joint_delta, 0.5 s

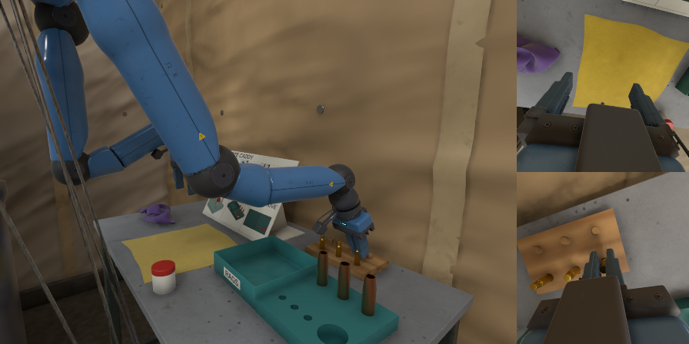R joints 7 20 68 0 -63 0, 648 -287 59, 42 -6 -90, -12 -99 0, 14. L joints 0 -8 127 0 -114 0, 382 216 171, 9 0 -100, 0 -100 0, 94. Torso joints 773. Base. Camera -5 -685 399, 60 78 -18, 79 -61 0

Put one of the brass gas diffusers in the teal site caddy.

R530382758489356520486 L500500499500500500500 B500500500
